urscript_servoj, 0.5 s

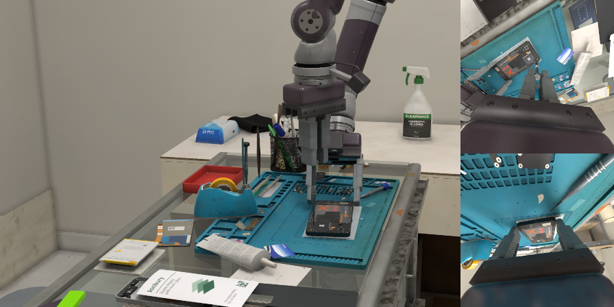R joints -20 43 57 61 76 37 -148, 402 74 25, -8 60 -80, -99 -14 0, 74. L joints 6 19 36 101 0 24 -41, 403 222 145, 0 0 -100, 58 81 0, 14. Torso joints 919. Base. Camera 121 1414 486, 33 -91 -26, -94 -33 -3
servoj([-0.3472, 0.7463, 0.9929, 1.0630, 1.3250, 0.6515, -2.5817]) # right
rq_move(53) # right
servoj([0.0986, 0.3381, 0.6258, 1.7678, 0.0069, 0.4108, -0.7236]) # left
rq_move(218) # left
set_torso([0.919])
set_base([0.000, 0.000, 0.0000])

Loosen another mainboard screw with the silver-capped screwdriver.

servoj([-0.3466, 0.7464, 0.9931, 1.0627, 1.3257, 0.6526, -2.5820]) # right
rq_move(71) # right
servoj([0.1001, 0.3571, 0.6226, 1.7442, 0.0027, 0.4113, -1.8441]) # left
rq_move(255) # left
